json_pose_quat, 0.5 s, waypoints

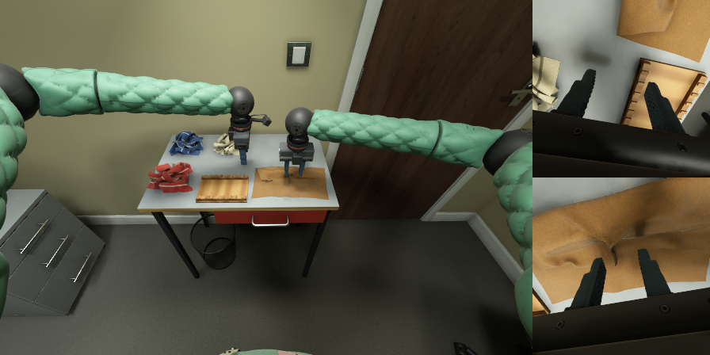R 711 -101 851, 0 0 -100, 0 -100 0, 40. L 759 80 891, 0 0 -100, -100 0 0, 60. Base. Head 0 46. Camera 145 -1 1417, 69 0 -72, 0 -100 0
{"right": {"position": [0.711, -0.101, 0.851], "rotation": [0.001, -1.000, 0.001, -0.001], "gripper": 0.040}, "left": {"position": [0.759, 0.080, 0.891], "rotation": [0.001, -0.707, 0.707, 0.001], "gripper": 0.060}, "base": [0.000, 0.000, 0.000], "head": [-0.001, 0.800]}

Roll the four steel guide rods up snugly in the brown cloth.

{"right": {"position": [0.711, -0.109, 0.853], "rotation": [0.001, -0.997, -0.074, 0.000], "gripper": 0.037}, "left": {"position": [0.755, 0.073, 0.888], "rotation": [0.000, -0.707, 0.707, 0.001], "gripper": 0.055}}
